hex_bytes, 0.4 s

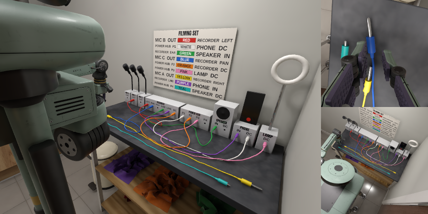R -343 352 862, -9 99 5, 46 -1 89, 22. Base. Camera 1252, 1 37 93, 100 -3 0

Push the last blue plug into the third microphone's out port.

80D7E58068048027CFD0D800800800
